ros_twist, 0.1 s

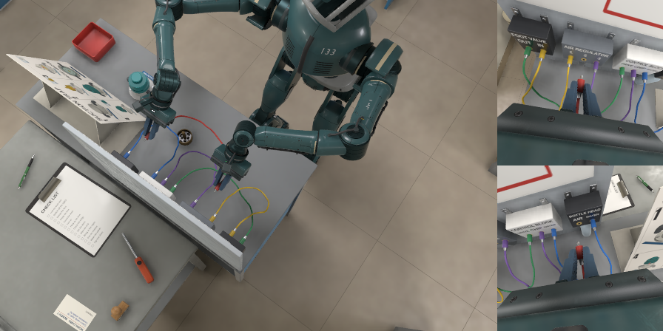R 626 -267 1096, 61 -1 -79, 0 -100 1, 13. L 625 18 1099, 62 0 -79, -2 -100 -1, 12. Base. Camera 871 281 2431, -25 -16 -95, -59 81 2

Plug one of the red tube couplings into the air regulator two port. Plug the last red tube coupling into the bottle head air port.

right_twist: {linear: {x: 0.000, y: 0.000, z: 0.000}, angular: {x: 0.00, y: 0.00, z: 0.00}}
right_gripper: {position: 0.000}
left_twist: {linear: {x: 0.000, y: 0.000, z: 0.000}, angular: {x: 0.00, y: 0.00, z: 0.00}}
left_gripper: {position: 0.000}
cmd_vel: {linear: {x: -0.002, y: -0.020}, angular: {z: 0.00}}
